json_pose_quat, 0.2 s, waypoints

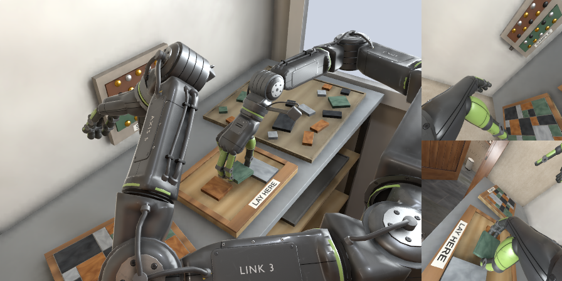R 422 18 67, 2 8 -100, 17 98 8, 54, tips 15 9 125, 24 78 125, 7 78 126, -10 42 56, -22 42 51. L 513 260 274, 14 29 -95, -99 0 -15, 96, tips 15 12 123, 21 -106 124, 4 -106 125, -13 -107 122, -28 -104 102. Base. Camera 45 570 701, 50 -60 -63, -80 -60 -5
{"right": {"position": [0.422, 0.018, 0.067], "rotation": [0.004, 0.087, 0.995, 0.041], "gripper": 0.054, "thumb": [0.015, 0.009, 0.125], "index": [0.024, 0.078, 0.125], "middle": [0.007, 0.078, 0.126], "ring": [-0.010, 0.042, 0.056], "little": [-0.022, 0.042, 0.051]}, "left": {"position": [0.513, 0.260, 0.274], "rotation": [0.156, -0.706, 0.689, 0.053], "gripper": 0.096, "thumb": [0.015, 0.012, 0.123], "index": [0.021, -0.106, 0.124], "middle": [0.004, -0.106, 0.125], "ring": [-0.013, -0.107, 0.122], "little": [-0.028, -0.104, 0.102]}, "base": [0.000, 0.000, 0.000]}

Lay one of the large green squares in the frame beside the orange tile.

{"right": {"position": [0.404, 0.065, 0.065], "rotation": [0.003, 0.054, 0.998, 0.044], "gripper": 0.039, "thumb": [0.016, 0.022, 0.124], "index": [0.024, 0.071, 0.124], "middle": [0.006, 0.071, 0.124], "ring": [-0.010, 0.042, 0.057], "little": [-0.021, 0.041, 0.052]}, "left": {"rotation": [0.157, -0.706, 0.689, 0.053]}}
